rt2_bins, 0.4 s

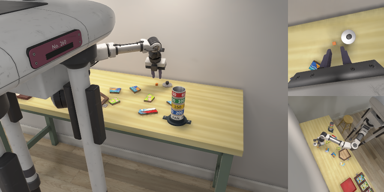R 892 -102 75, 32 2 -95, 8 -100 1, 29. Base. Camera -331 -491 663, 81 31 -49, 35 -94 -1

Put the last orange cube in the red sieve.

0 133 132 115 128 128 128 188 128 128 128
